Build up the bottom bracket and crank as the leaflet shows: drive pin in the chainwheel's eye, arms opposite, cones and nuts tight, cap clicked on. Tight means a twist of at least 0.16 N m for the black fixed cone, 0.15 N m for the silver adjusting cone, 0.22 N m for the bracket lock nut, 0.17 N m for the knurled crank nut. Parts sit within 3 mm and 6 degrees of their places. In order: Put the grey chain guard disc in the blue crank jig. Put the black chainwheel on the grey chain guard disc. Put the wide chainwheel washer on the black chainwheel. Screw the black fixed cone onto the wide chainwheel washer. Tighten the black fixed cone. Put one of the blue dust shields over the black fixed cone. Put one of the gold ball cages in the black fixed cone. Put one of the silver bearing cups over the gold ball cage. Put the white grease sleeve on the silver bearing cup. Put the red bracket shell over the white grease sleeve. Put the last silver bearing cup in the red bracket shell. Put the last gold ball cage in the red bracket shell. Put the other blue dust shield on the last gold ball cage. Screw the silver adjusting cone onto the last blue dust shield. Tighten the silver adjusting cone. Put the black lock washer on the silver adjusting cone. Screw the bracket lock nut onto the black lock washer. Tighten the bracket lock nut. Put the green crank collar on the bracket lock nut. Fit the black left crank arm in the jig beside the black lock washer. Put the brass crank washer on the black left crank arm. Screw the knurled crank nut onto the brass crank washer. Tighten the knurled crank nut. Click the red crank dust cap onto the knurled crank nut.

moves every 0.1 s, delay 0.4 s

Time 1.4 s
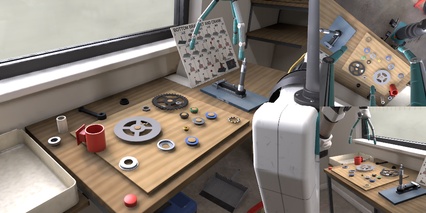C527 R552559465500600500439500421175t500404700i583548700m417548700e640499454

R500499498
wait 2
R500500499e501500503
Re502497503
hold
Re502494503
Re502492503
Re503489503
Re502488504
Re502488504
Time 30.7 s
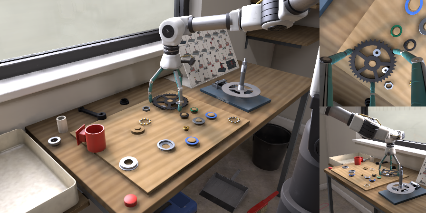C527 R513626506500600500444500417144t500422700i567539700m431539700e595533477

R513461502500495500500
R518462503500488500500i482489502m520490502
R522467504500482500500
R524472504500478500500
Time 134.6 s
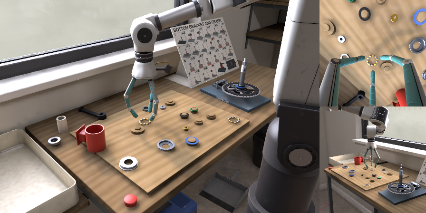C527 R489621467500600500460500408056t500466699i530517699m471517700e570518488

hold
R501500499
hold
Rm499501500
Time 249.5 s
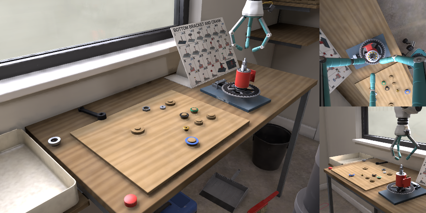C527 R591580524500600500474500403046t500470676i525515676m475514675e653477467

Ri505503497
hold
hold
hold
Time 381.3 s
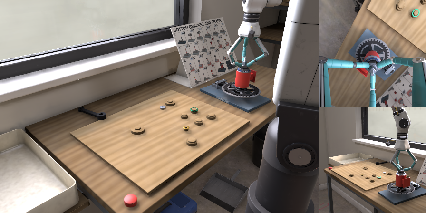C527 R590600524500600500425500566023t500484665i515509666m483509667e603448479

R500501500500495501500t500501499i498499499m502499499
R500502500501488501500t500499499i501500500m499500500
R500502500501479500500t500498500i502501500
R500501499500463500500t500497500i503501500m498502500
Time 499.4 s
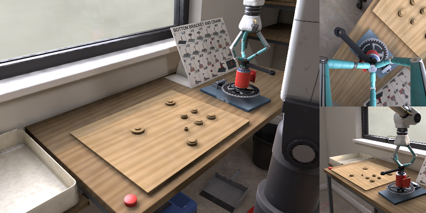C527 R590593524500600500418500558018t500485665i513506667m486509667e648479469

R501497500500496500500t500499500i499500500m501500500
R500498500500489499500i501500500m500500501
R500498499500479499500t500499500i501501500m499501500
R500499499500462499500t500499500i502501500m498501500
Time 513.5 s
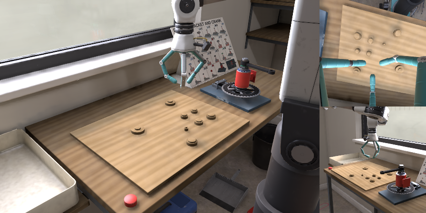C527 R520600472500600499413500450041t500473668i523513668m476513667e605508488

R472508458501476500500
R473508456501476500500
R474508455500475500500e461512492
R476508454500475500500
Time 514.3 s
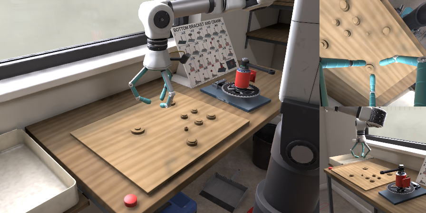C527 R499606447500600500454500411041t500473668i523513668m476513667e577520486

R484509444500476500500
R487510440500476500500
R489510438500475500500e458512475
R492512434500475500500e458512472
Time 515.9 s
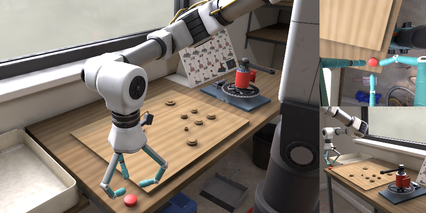C527 R484626375500600501546501411041t500473668i523513668m476513667e528541451

hold
R500506499
R499512500
R499517500
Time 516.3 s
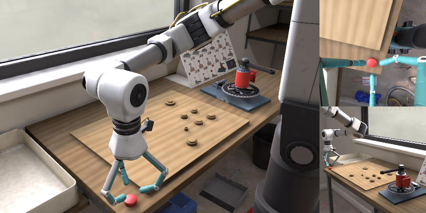C527 R485628374500600500547500411041t500473668i523513668m476513667e528542450

R499516500
R500515500
R500514499
R500510499
hold
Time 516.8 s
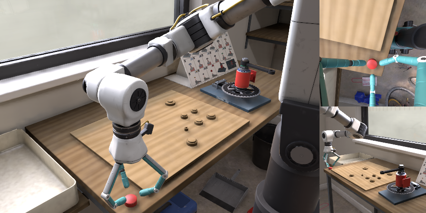C527 R484632375500600500546500411041t500473668i523513668m476513667e529543450

hold
hold
hold
Rt500505500i496497500m504498500
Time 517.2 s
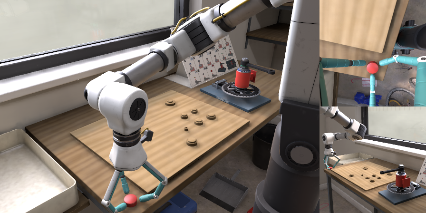C527 R484637375500600500546500411041t500473668i523513668m476513667e529545449

hold
Rt500505500i496498500m504498500
Rt500505500i495498500m504498500
Rt500505500i495498500m504498500
Rt500501500i499500500m501500500
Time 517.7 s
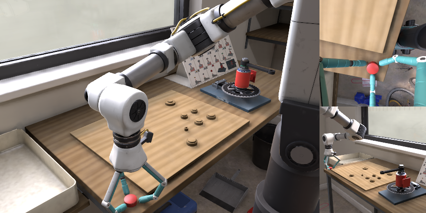C527 R484637375500600500547500411039t500474668i522513668m477513667e530545449

Rt500504497i495497497m505497497
Rt500508494i490494493m511494493
Rt500511493i487492492m514492492
Rm513492493
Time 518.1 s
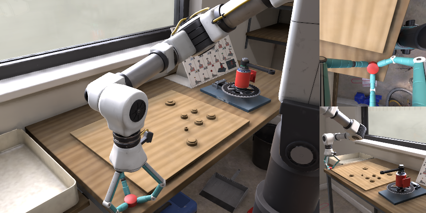C527 R484637375500600500546500411028t500481668i518511668m482511668e530545449

hold
Rt500509496
hold
hold
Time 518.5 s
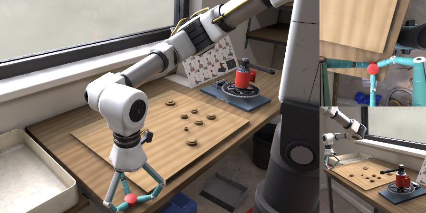C527 R484637375500600500546500411026t500482666i517510667m483511666e530545449

R501492499
R501483499
R500471503
R500464510e498480516
R500463526
R500466542
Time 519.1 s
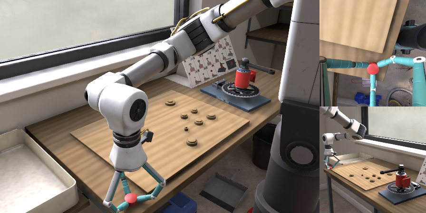C527 R484636375500600500547500411026t500482666i517510667m483511666e530545449

R501471556
R502474563
R504476567
R506478568t500508496i486493493
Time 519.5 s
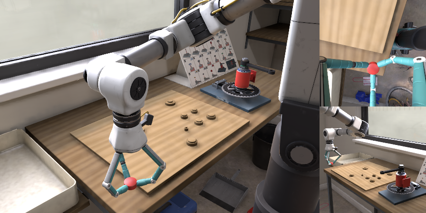C527 R484625380499600500546501411026t500482666i517510667m483511666e529540453

R508479568
R511480568
R516481567
R519481566e551473530
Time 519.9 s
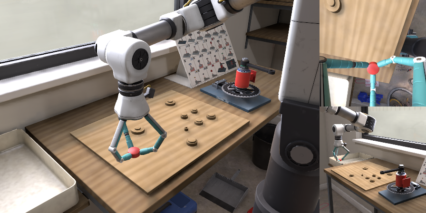C527 R485617401499600500547500411026t500482666i517510667m483511666e539532467

R523482565
R526482564500500499500
R530482562
R534482561
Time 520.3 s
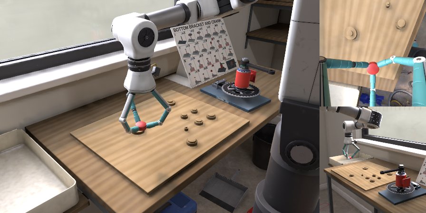C527 R489610424499600500547500411026t500482666i517510667m483510666e554524479

R538482558
R541482557
R544483554
R547483552
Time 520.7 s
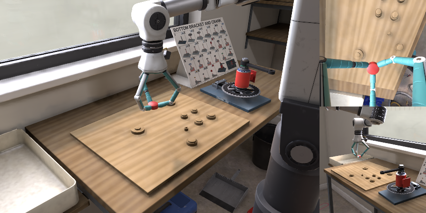C527 R498605445500600500547500412026t500482666i517510667m483510666e572516486

R550483549
R552483547
R554484544
R555484543
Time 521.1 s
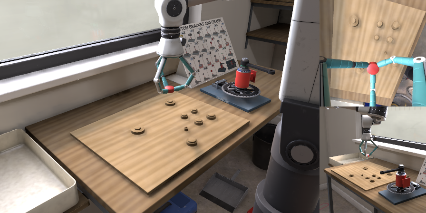C527 R510600462500600500547500411026t500482666i517510667m483510666e592508489

R557483542t500508497i486494492
R558482541
R558482540
R558482539
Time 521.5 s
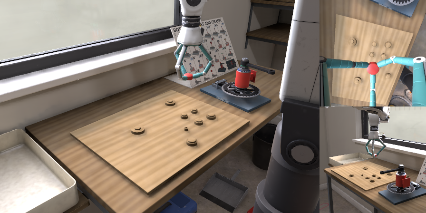C527 R529594480500600500547500412026t500482666i517510667m483510666e613501487

R558485540e545480476
R558488540
R558493541
R559497540
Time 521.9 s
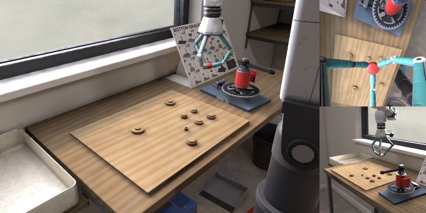C527 R549589494500600500547500412026t500482666i517510666m483510666e631493481

R557500540
R553501537501500500500e520493484
R544501530
R532500522
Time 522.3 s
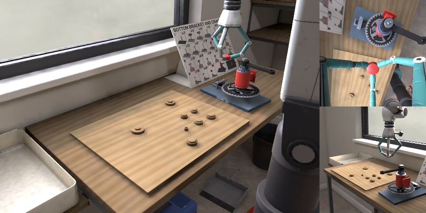C527 R568586507500600500547499412026t500482666i517510666m482510666e644486473

R519500512
hold
hold
hold
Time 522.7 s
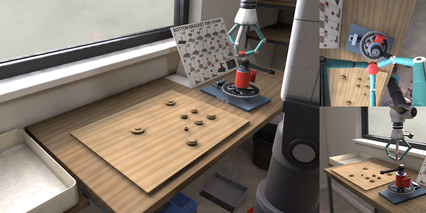C527 R585587519500600500547500412026t500482666i517510666m483510666e651483467

hold
R503502503
R506505507
R506509508
R505510506500501500500
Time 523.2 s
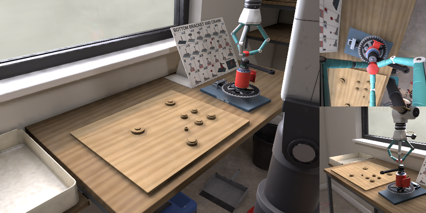C527 R588587521500600500547500412026t500482666i517510666m482510666e652483466

R502509503500508500500
R501505501500515500500
R500502499500521500500
R500501499500523500500
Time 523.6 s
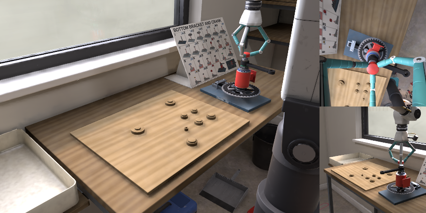C527 R590589524500600500547500412026t500482666i517510666m482510666e652483467

R500501499500524500500i486494493m513492492
R500501499501524500500
R500500499501524500500
R500500498500522500500
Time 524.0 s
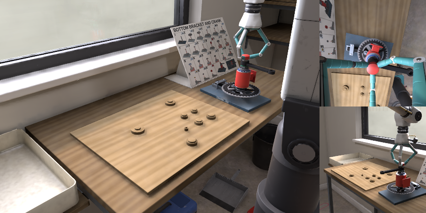C527 R590591524500600500531500405026t500482666i517510666m482510666e650483468

R500502498500516500500
R500504498
R500505499
R500505499
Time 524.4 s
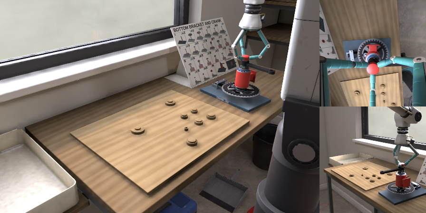C527 R590592525500600500504500400026t500482666i517510666m482510666e650483468

R500506499
R500507499
R500508499
hold
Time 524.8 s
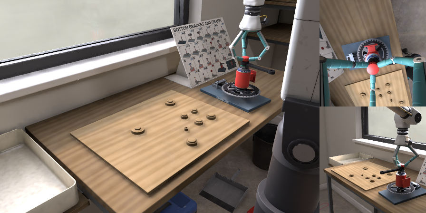C527 R590593524500600500494500400026t500482666i517510666m483510666e650483468

R500507499
R500507499
hold
hold
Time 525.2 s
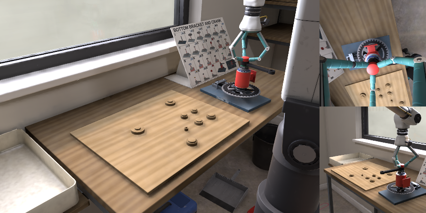C527 R590594524500600500493500400026t500482666i517510665m482510665e649483468

R500503499t500504499i493497498m507496498e498505502
R500500499t500500501i499500500m501500500e499505501
Rt500499500i501500500m500500501
R500498499t500498500i501500500m499500500
R500489498t500498499i502501500m498500500
R500478498t500497500m498501500
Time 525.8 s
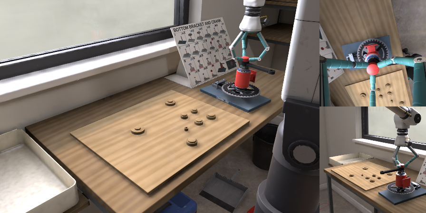C527 R590594524500600500493500400026t500482666i517510665m482510665e649483469

R500461498t500491502i508504504m492504507
R500449498t500490514i512506518m492505518
R499441498t500492514m491505516
R499442498t500493512e508498493
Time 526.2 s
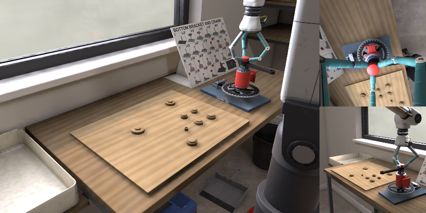C527 R591594525500600500494500400031t500480666i518511665m480512665e650484468

R499450498e505498495
R500462498i500500501e502500498
R500478498
hold
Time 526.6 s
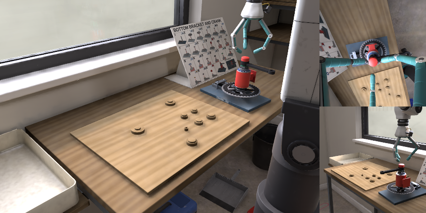C527 R591580525500600500494500400055t500468679i531518681m470517681e653481465

hold
R500498499
hold
hold
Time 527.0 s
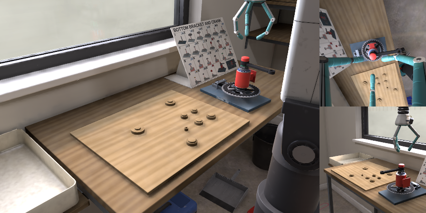C527 R591567524500600500494500400060t500464684i531518683m469518683e655480463

hold
hold
hold
hold
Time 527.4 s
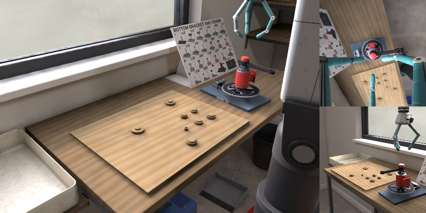C527 R590565525500600500494500400060t500464684i531518684m469518683e655480463

hold
hold
hold
hold
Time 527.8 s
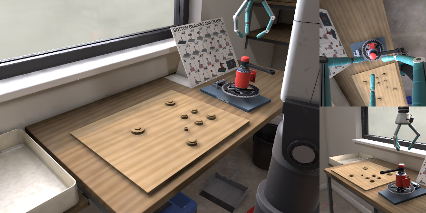C527 R591565525500600500494500400060t500464684i531518684m469518683e655480463

done
